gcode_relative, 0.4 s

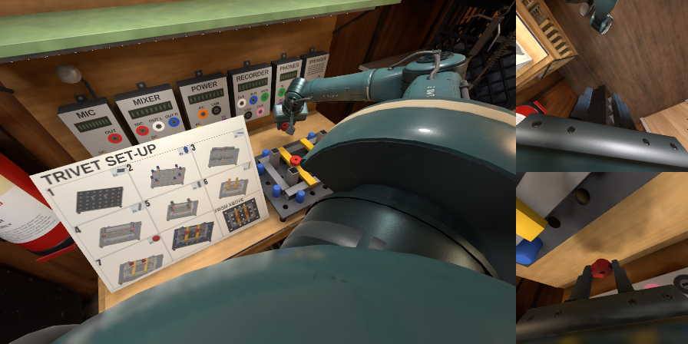R 436 -620 86, 35 -32 -88, 66 75 -1, 35. L 271 309 217, 1 -1 -100, -45 89 -1, 36. Base. Head -49 48. Camera 81 -59 549, 44 -50 -74, -75 -66 0

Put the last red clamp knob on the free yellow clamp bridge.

T1 G91 G1 X-92.5 Y30.4 Z37.7 A-0.6 B0.7 C-15.2 S0.4
